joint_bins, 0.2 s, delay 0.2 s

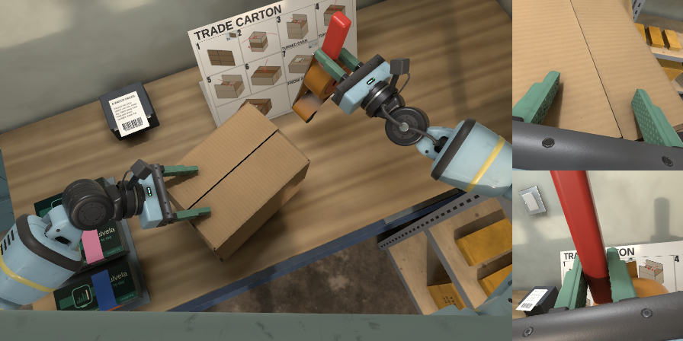R joints 68 79 -70 111 -49 -16 131, 568 -377 347, 95 32 3, 32 -95 -2, 22. L joints 75 30 -72 99 103 -48 -41, 440 -48 227, -5 -85 -52, -100 6 -1, 80. Torso joints 507. Base. Camera 181 -77 967, 32 -12 -94, -38 -93 -1

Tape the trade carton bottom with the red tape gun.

127 128 128 130 131 126 125 0 128 127 128 128 127 128 129 185 128 128 128 128
